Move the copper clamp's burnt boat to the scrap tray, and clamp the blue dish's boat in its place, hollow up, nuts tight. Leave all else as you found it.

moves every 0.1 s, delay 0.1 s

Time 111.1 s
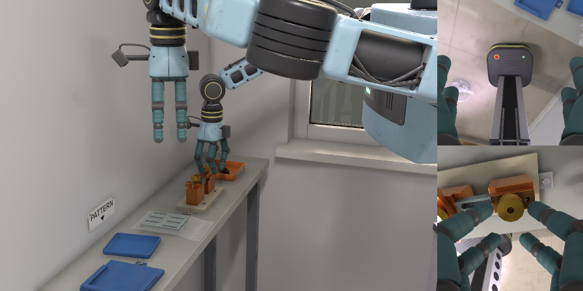C518 R495630620500600500517500598032t518476631i519525631m481521630r481479630e562538617 L476562483500600500493500600112t519566631i519434631m481434631r481566631e518517419

R500499512500418500500m500503501r500497501
R497499512500418500500t500499500r500498501
R495499510500418500500
R492499509500418500500m500501500r500499500
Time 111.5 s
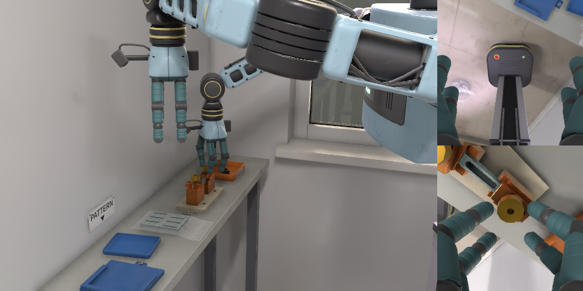C518 R494630623500600500443500582032t518476631i519524631m481524631r481477631e562539616 L476562483500600500493500600112t519566631i519434631m481434631r481566631e518517419

R490499506500418500500
R489499504500418500500
R488499501500418500500
R488499498500418500500
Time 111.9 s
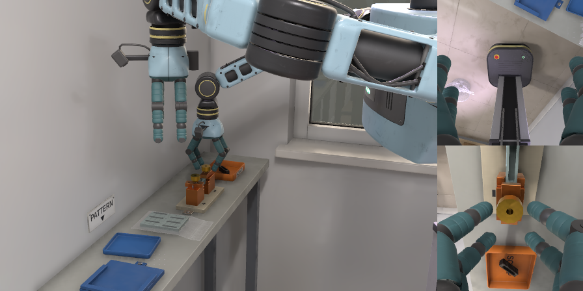C518 R490630625500600500400500507033t518476631i519524631m481524631r481476631e559541615 L476562483500600500493500600112t519566631i519434631m481434631r481566631e518517419

R489499495500418500500
R490499492500418501500
R492499490500418501500e491503497
R494499488500418500500
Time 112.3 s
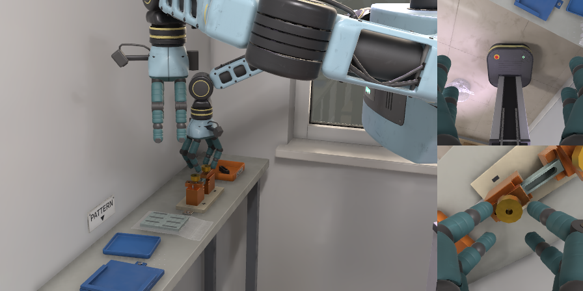C518 R486630623500600500441500419033t518476631i519524631m481524631r481476631e557543614 L476562483500600500493500600112t519566631i519434631m481434631r481566631e518517419

R496498487500418500500
R499499487500418500500
R502499487500418500500
R505499487500418501500
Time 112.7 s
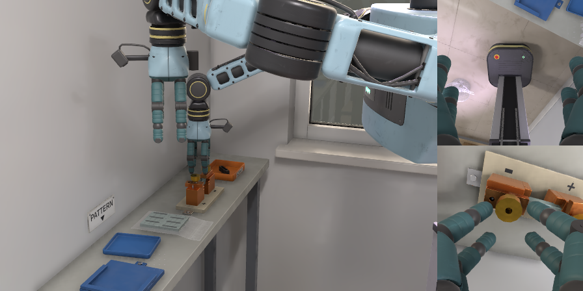C518 R486630620501600500526500404033t518476631i519524631m481524631r481476631e555543614 L476562483500600500493500600112t519566631i519434631m481434631r481566631e518517419

R508499488500418501500
R510499490500419500500t500506500i500490500m500490500r500505500
R512499492500419500500
R511499494500432500500t500506500i500495500m500495500r500505500
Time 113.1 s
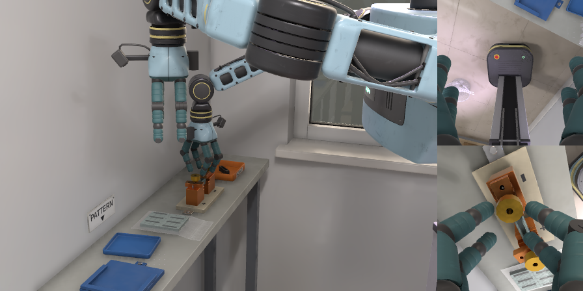C518 R488630616500600500591500459023t518480632i519519632m481517631r481480631e558542615 L476562483500600500493500600112t519566631i519434631m481434631r481566631e518517419

R508499497500455500500t500501500i500500499m500496500r500505500
Ri500500499r500505500
Rt500506498i500492498m500494498r500505498
Rt500514495i500480493m500484493r500516493
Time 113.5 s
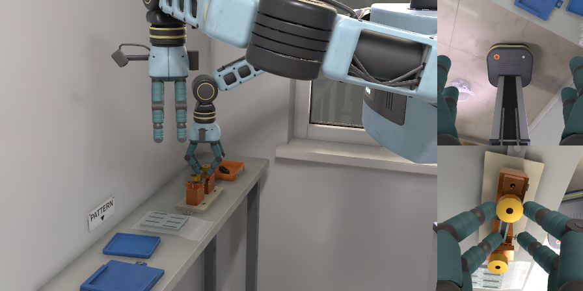C518 R490630616500600500599500487020t518482631i519518631m481512630r481486630e559541615 L476562483500600500493500600112t519566631i519434631m481434631r481566631e518517419

Rt500520491i500470486m500474486r500525487
R500498499500504501500t500521490i500468483m500476486r500524487
R497498499500524501500t500522490i500468483m500481489
R494498501500548500500t500521491m500482489
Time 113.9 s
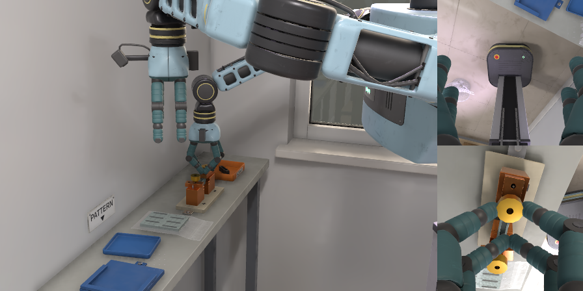C518 R489630616500600500597500475017t518483630i519517631m481504627r481494627e559541615 L476562483500600500493500600112t519566631i519434631m481434631r481566631e518517419

R491498504500568500500
R491498506500577500500e489505496
R493498508501580500500e491503497
R495498510501580500500e492502497
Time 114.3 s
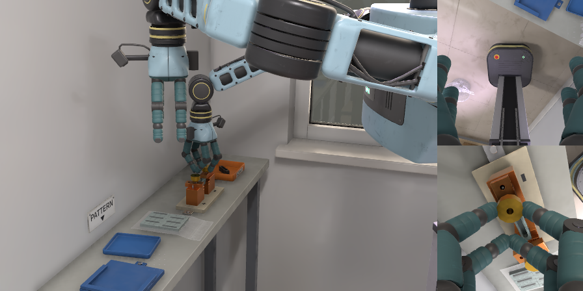C518 R486630618500600499558499418017t518483630i519517631m481504627r481494627e556543615 L476562483500600500493500600112t519566631i519434631m481434631r481566631e518517419

R498498511501580500500
R500498512501581500500
R503499512500581500500
R506499511500581500500
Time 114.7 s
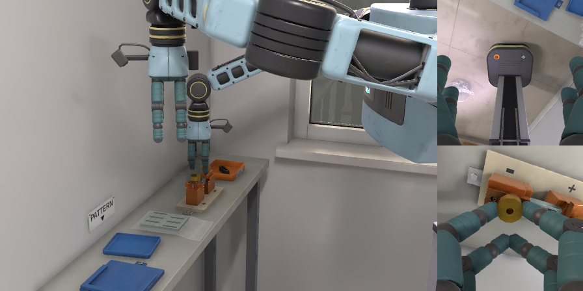C518 R486630623500600500463500407017t518483630i519517631m481504627r481494627e556543614 L476562483500600500493500600112t519566631i519434631m481434631r481566631e518517419

R509498509500581500500
R511498507501581500500
R512498505500581500500
R513499503500580500500
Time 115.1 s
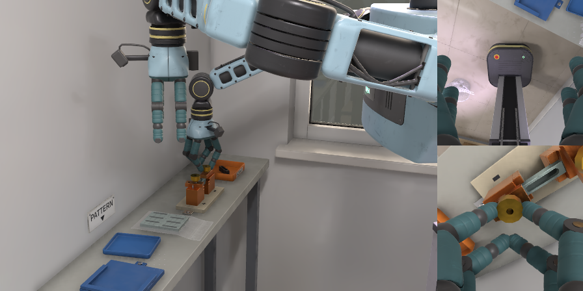C518 R489630625500600500405500469017t518483630i519517631m481504627r481494627e558542615 L476562483500600500493500600112t519566631i519434631m481434631r481566631e518517419

R514498500500580500500
R514498497500581500500
R513499494500581500500
R512499492500581500500
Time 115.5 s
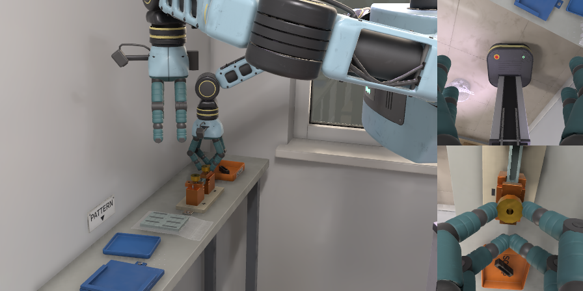C518 R493630625500600500416500554017t518483630i519517631m481504627r481494627e561540616 L476562483500600500493500600112t519566631i519434631m481434631r481566631e518517419

R510498489500581500500
R508499488499581500500
R506499486499581500500
R503499486499581500500
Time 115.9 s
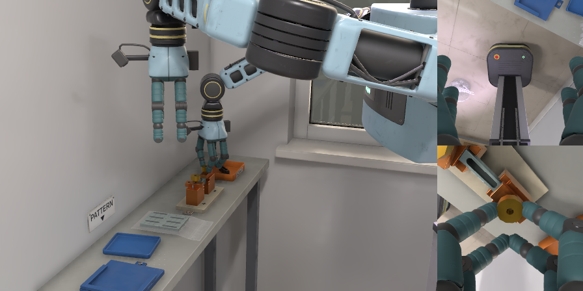C518 R495630622500600500477500597017t518483630i519517631m481504627r481494627e563539617 L476562483500600500493500600112t519566631i519434631m481434631r481566631e518517419

R500499486500581500500
R497498486500580500500
R495499488500580500500
R493499489500577500500t500516494i500474488m500486492r500514493
